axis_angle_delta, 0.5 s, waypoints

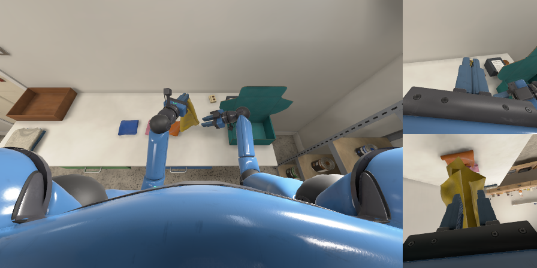R 517 -18 198, 12 84 -53, -99 14 0, 28. L 553 78 372, 89 -34 -31, -36 -93 0, 5. Base. Head 0 63. Camera 94 0 872, 46 0 -89, 0 -100 0

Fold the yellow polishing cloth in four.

right position: 0.1 1.3 -1.3; rotation: -0.25 -0.34 -0.91 0.1
left position: 0.0 0.0 0.0; gripper: 0.0
base: 0.0 0.0 0.0
